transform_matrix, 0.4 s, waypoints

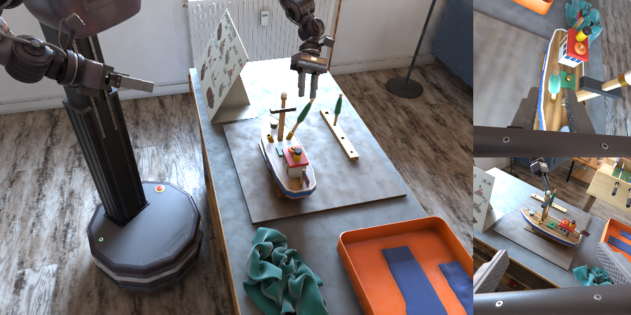R 406 -177 483, 34 79 -52, 94 -21 28, 110. L 581 330 237, 37 -64 -67, -59 -72 37, 33. Base. Camera 1011 -621 945, -43 58 -69, 81 59 -1
right matrix: -0.111 0.935 0.336 0.406 0.578 -0.214 0.788 -0.177 0.809 0.281 -0.517 0.483; gripper: 0.110
left matrix: 0.718 -0.587 0.374 0.581 -0.254 -0.722 -0.644 0.330 0.648 0.368 -0.667 0.237; gripper: 0.033
base: 0.000 0.000 0.000

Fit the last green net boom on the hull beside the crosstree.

right matrix: -0.111 0.935 0.336 0.407 0.578 -0.215 0.787 -0.177 0.809 0.282 -0.517 0.483
left matrix: 0.745 -0.276 0.607 0.588 -0.095 -0.945 -0.313 0.413 0.660 0.175 -0.730 0.204; gripper: 0.039
